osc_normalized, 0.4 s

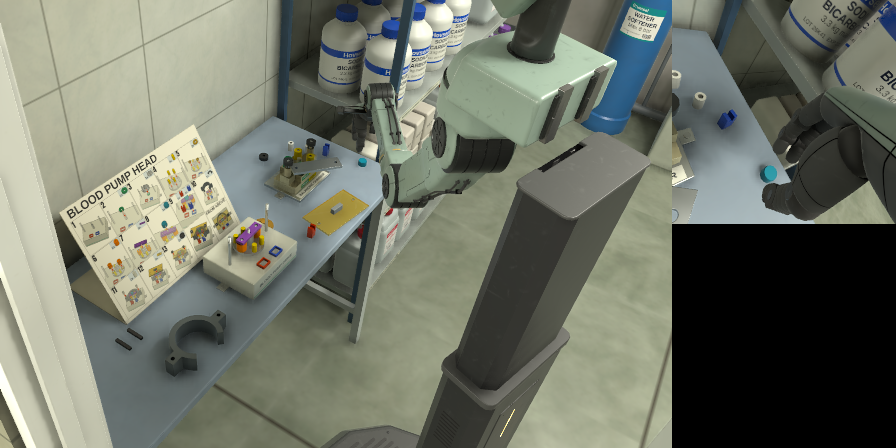R 681 -396 118, -1 1 -100, 75 -66 -1, 37, tips 20 29 149, 30 84 150, 8 84 150, -13 49 80. Base. Camera -391 809 1257, 50 -54 -68, -66 -74 10

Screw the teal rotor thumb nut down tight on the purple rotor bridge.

[0.057, -0.243, -0.280, -0.004, -0.007, -0.119, 0.37, 0.000, 0.000, 0.000, 0.000, 0.000, 0.000, 0.000, 0.000, 0.000, 0.000, 0.000, 0.000, 0.000, 0.000, 0.000]
